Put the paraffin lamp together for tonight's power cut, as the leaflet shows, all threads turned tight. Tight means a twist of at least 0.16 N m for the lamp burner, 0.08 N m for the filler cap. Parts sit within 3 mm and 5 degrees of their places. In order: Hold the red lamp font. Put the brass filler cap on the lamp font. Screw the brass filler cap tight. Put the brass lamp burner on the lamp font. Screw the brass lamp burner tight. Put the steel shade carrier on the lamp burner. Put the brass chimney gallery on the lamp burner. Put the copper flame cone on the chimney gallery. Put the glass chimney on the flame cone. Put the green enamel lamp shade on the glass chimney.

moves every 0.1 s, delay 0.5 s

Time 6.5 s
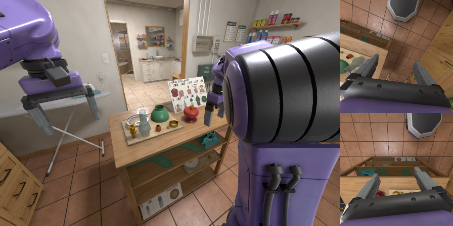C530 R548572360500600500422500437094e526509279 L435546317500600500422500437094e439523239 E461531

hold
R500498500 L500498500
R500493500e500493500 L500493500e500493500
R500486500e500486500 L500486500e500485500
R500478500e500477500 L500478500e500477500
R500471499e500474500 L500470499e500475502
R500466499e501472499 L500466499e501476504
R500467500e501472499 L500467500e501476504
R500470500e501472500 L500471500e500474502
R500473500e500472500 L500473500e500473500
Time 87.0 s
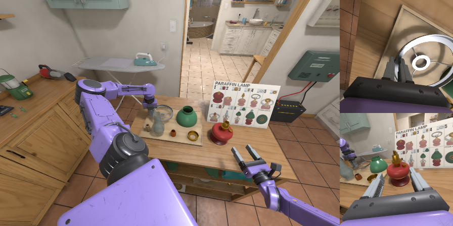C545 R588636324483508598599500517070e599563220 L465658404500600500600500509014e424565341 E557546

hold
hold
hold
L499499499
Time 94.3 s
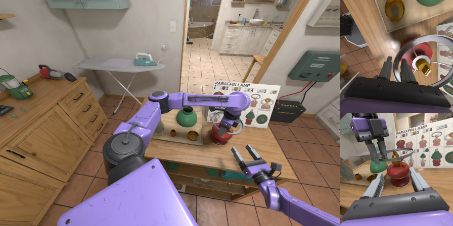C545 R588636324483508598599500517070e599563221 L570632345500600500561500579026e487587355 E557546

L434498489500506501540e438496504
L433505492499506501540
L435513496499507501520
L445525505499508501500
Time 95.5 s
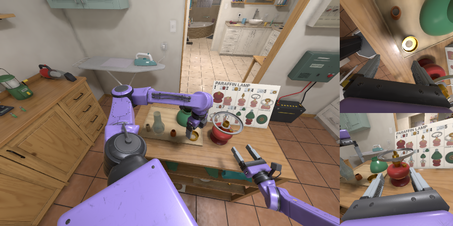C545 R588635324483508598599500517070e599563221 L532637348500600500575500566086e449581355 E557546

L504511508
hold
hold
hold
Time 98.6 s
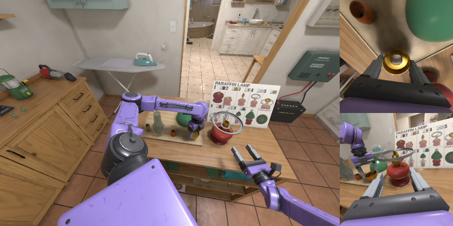C545 R588636324483508598599500517070e599563221 L538658360500600500579500561071e455589355 E557546

L513450500
L516440500
L517436500e517490504
L518434500
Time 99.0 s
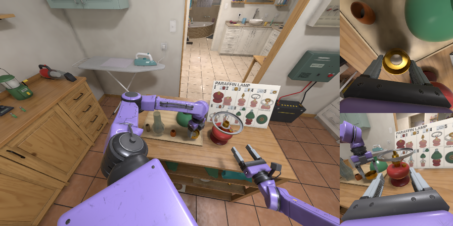C545 R588636324483508598599500517070e599563221 L538655360500600500579500561071e455588355 E557546

L520435500
L531442500
L543453500
L556471500
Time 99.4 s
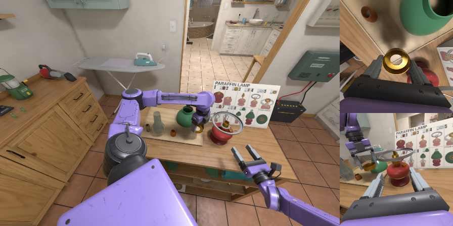C545 R588636324483508598599500517070e599563221 L543637360500600500579500561071e459584357 E557546

L564489499e566500492
L565504499
L561514499
L549517500
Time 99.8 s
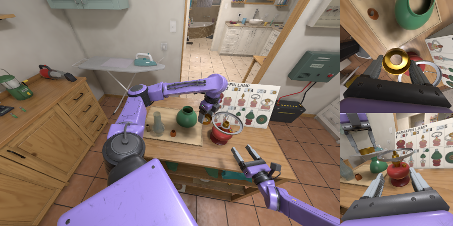C545 R588636324483508598599500517070e599564221 L552618360500600500579500561071e470580358 E557546

L536516500
L520511500
hold
L502503500
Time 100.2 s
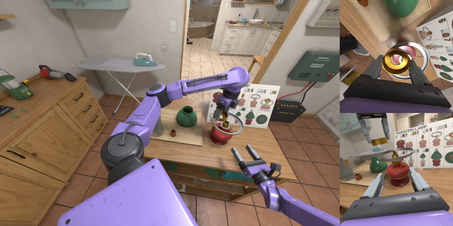C545 R588636324484508598599500517070e598564221 L572616360499600499579501561071e491580355 E557546

hold
hold
hold
L500508500
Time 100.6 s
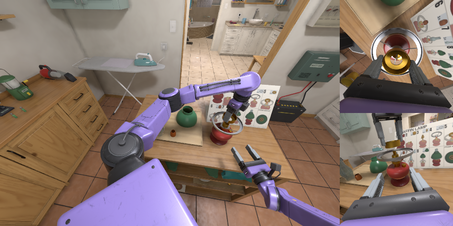C545 R588636324483508598599500517070e598564221 L582620360500600500579500561071e500581351 E557546

L500516500e500511499
L500522500e499513499
L500523500e499513499
L500520500e499511499
L500517499
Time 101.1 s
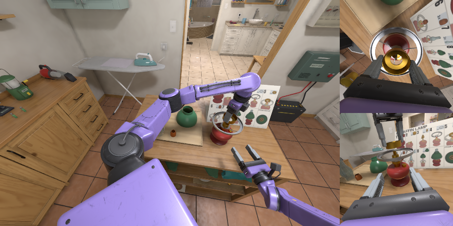C545 R588636324483508598599500517070e598564221 L582620360500600500579500561071e500582351 E557546

L500514499
L500513499
L500514500
L500512501
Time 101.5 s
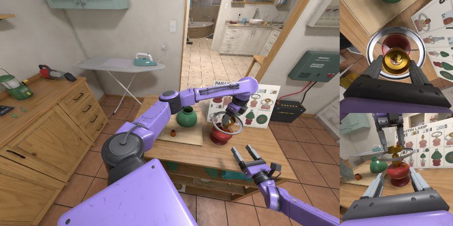C545 R588636324483508598599500517070e599563221 L582627360500600500579500561071e500585351 E557546

L500508500
hold
hold
hold
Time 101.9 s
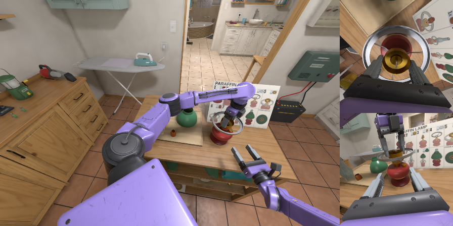C545 R588636324483508598599500517070e599563221 L582632360500600500579500561071e499588351 E557546

L501501500500500500511
hold
hold
L500500500
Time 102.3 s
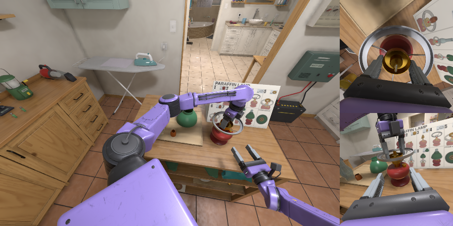C545 R588636325483508598599500517070e599563221 L582634360500600500579500561071e499589351 E557546

L499495500
L499485500
L498471500e501489502
L495458500e500482504
